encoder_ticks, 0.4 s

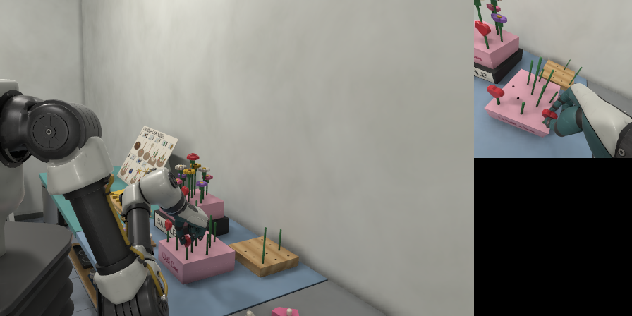R joints -7 22 129 -8 -92 72, 384 -358 123, 23 13 -96, 50 -87 0, 2, tips 16 35 125, 16 59 126, 7 44 66, -10 42 59, -21 40 54. Torso joints 362. Base. Camera -632 -452 587, 98 -3 -22, -2 -100 5
1968,2295,3513,1959,999,2867,2,16,35,125,16,59,126,7,44,66,-10,42,59,-21,40,54,362,0,0,2048

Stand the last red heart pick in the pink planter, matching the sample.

1968,2296,3514,1960,999,2867,16,16,25,125,15,69,126,7,43,71,-10,42,61,-21,40,56,362,0,0,2048
